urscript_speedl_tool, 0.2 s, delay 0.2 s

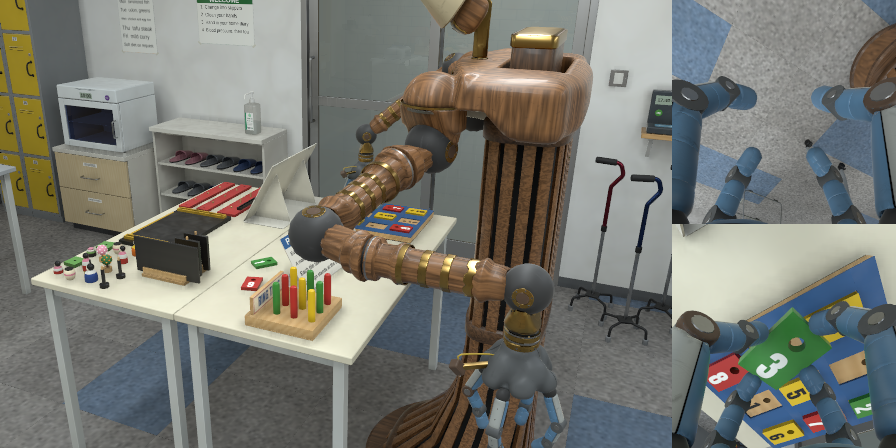R 121 866 2430, 0 100 0, 14 0 99, 51, tips 0 -34 178, 47 -1 178, 0 36 178, -50 0 178. L 314 760 934, 0 100 0, -80 0 60, 80, tips 0 49 179, 49 0 179, 0 -50 179, -50 0 179. Base. Camera 1755, 0 37 93, 100 -1 0

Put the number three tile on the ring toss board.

speedl(in_tool([-0.046, 0.040, 0.090, -0.01, 0.01, 0.30]), a=5) # right
rq_move(207) # right
set_thumb([0.000, 0.000, 0.000]) # right
set_index([0.000, 0.000, 0.000]) # right
set_middle([0.000, 0.000, 0.000]) # right
set_ring([0.000, 0.000, 0.000]) # right
speedl(in_tool([-0.002, 0.000, -0.001, 0.00, 0.00, 0.00]), a=5) # left
rq_move(151) # left
set_thumb([0.000, 0.000, 0.000]) # left
set_index([0.000, 0.000, 0.000]) # left
set_middle([0.000, 0.000, 0.000]) # left
set_ring([0.000, 0.000, 0.000]) # left
set_base([0.000, 0.000, 0.00])
